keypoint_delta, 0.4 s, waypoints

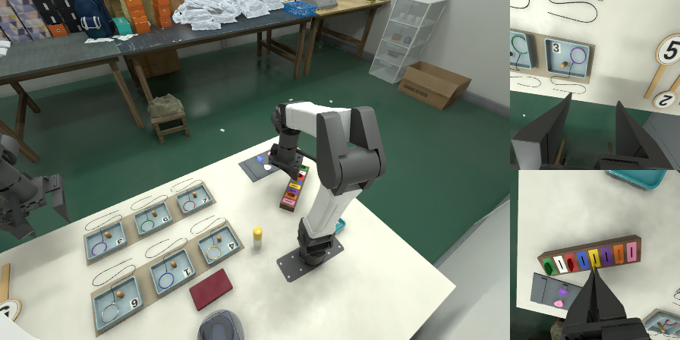R 137 573 488, -1 100 2, -39 2 -92, 0. L -520 515 278, -3 100 5, -86 0 -51, 75. Camera 644, 0 74 68, 100 0 0

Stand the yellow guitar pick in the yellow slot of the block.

R502510501498500495501500503 L500500500
